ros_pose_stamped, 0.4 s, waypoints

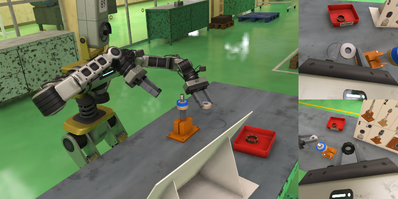R 453 -114 265, 74 20 -65, 36 -92 13, 37. L 535 163 113, 66 -36 -66, -47 -88 0, 47. Base. Camera 990 -914 663, -53 74 -40, 83 55 -9
right_pose: {position: {x: 0.4528, y: -0.1141, z: 0.2653}, orientation: {x: -0.887, y: -0.193, z: -0.419, w: 0.019}}
right_gripper: {position: 0.0370}
left_pose: {position: {x: 0.5355, y: 0.1631, z: 0.1133}, orientation: {x: 0.884, y: -0.222, z: 0.398, w: 0.101}}
left_gripper: {position: 0.0471}
base: {forward: 0.0000, left: 0.0000, turn_left: 0.000}

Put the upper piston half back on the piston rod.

right_pose: {position: {x: 0.4523, y: -0.1140, z: 0.2658}, orientation: {x: -0.887, y: -0.194, z: -0.420, w: 0.018}}
right_gripper: {position: 0.0273}
left_pose: {position: {x: 0.4772, y: 0.0852, z: 0.2359}, orientation: {x: 0.858, y: -0.305, z: 0.389, w: 0.140}}
left_gripper: {position: 0.0371}
